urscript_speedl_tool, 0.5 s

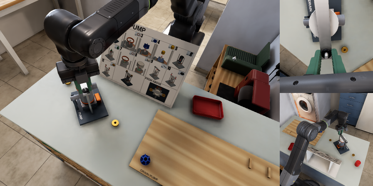R -153 453 343, 0 100 0, 90 0 43, 21. Base. Camera 646, 7 80 59, 100 -9 0

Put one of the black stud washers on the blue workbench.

speedl(in_tool([-0.001, 0.000, -0.042, -0.01, 0.00, 0.00]), a=5)
rq_move(220)
set_base([0.000, 0.000, 0.000])
